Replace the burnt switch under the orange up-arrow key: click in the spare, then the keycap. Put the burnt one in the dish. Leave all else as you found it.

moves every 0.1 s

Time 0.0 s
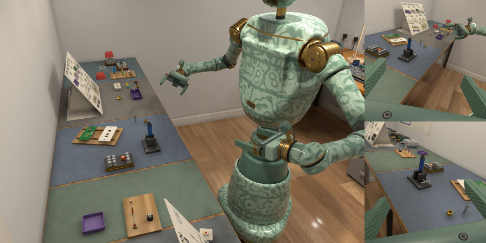C531 R484650592468514406411461525110e571636665 L552630446436515575576504564110e650624441

hold
R495494498497503501500 L497503504503498502500
R488486495493508502500 L491508509507495506500
R481479492490511502500 L487512511510492509500
R478475490488513502500 L485512511511490511500
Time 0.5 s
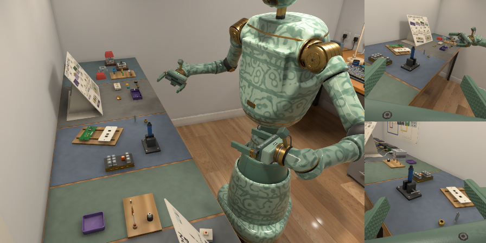C531 R478644590457503410416462539110e572640661 L548634450429501571571503571110e649631446

R476472488487514502500 L484512510511488510500
R475471486486515502500 L484512509511486509500
R475469483485514502500 L484512506511485508500
R475468478485513502500 L485511503510484507500
R476468470485512501500 L485510501509483505500
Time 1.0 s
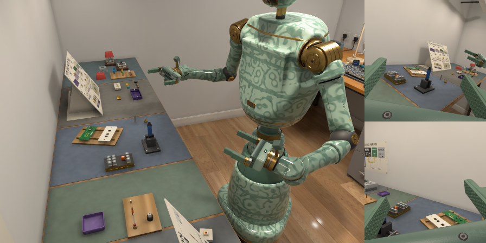C531 R465628581437480425430473566110e569650646 L539640453415478548550497587110e647646464

R478469462485510500500 L486510499509483504500
R485473455487507498500 L486511498508482503500
R493479449489503497500 L486512496507482501500
R503484445493499496500e458485513 L488512496507482499500
R510490446496496496500e443469533 L489511495507483498500
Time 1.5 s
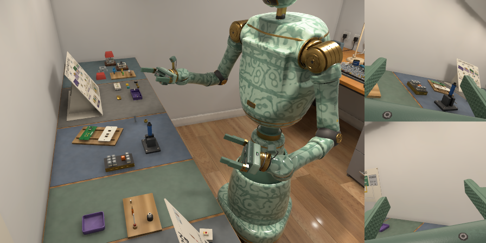C531 R460616558431468435434490575110e554652636 L533645452406471519523487596110e643655483

R516499449500494494500e443466526 L489512495506483497500
R521503448503492493500 L490513494506483495500
R524505446507489492500 L490514493506483493500
R526505448510487491500 L490515494506483491500
R525505455511487490500 L491513496505485490500
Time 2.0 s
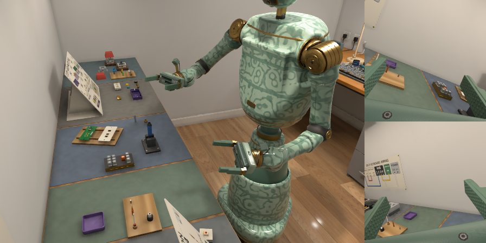C531 R471617529440484422422495562110e529637641 L526653449403483484488475596110e640658496

R522504464511489491500 L492510498504488489500
R519503471510490493500 L493507499503491490500
R518501472510491493500 L493503501502492491500e522478422
R517499472510491492500 L494505502502493489500e514468410
R518496470511491492500 L497510501502493485500
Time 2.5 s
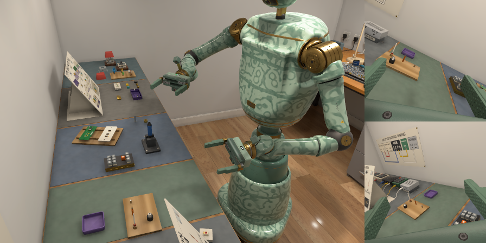C531 R479618515451503413413497549110e512623634 L523656449405500470471475592110e647650471

R521491465513492492500 L496506504500495482500
R523486462514492491500 L495499509499498480500
R521481463512495492500 L496493511497502480500
R516479469509498495500 L498488511496505481500
R509485482506500498500 L500485511495506484500
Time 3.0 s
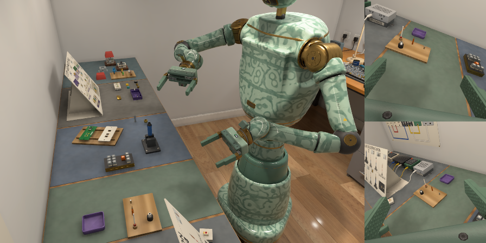C531 R489610495462528412408500540110e499605616 L521654454410531468464492593110e640639451

R504493495502500499500 L501485509494506487500
R501499501 L501490506496504492500
L500495503499502497500
hold
hold
